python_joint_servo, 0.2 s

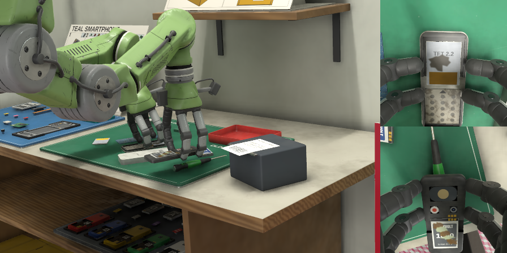R joints -13 -26 75 60 125 141 -111, 452 -113 873, 0 0 -100, -35 -94 0, 43, tips 18 -30 146, 18 30 146, -18 30 146, -18 -29 146. L joints -11 -18 76 40 150 105 -137, 538 95 835, 18 -9 -98, -42 -91 0, 40, tips 18 28 130, 18 -28 131, -18 -28 130, -18 28 131. Torso joints 705. Base. Camera -464 -1050 1245, 69 69 -24, 69 -72 -7
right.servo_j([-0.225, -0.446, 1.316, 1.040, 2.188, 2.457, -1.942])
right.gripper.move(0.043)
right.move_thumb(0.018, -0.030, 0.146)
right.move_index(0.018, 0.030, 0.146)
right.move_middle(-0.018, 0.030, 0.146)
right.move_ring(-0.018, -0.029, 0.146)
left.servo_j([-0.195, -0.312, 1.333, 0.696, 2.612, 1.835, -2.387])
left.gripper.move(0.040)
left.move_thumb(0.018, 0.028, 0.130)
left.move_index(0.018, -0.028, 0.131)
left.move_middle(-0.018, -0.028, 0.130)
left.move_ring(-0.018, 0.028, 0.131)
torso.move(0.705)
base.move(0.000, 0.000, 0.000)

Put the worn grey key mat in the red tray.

right.servo_j([-0.225, -0.445, 1.316, 1.039, 2.188, 2.457, -1.942])
right.gripper.move(0.028)
right.move_thumb(0.018, -0.016, 0.142)
right.move_index(0.018, 0.010, 0.141)
right.move_middle(-0.018, 0.009, 0.140)
right.move_ring(-0.018, -0.010, 0.141)
left.servo_j([-0.193, -0.310, 1.323, 0.696, 2.619, 1.822, -2.383])
left.move_thumb(0.018, 0.027, 0.131)
left.move_middle(-0.018, -0.027, 0.131)
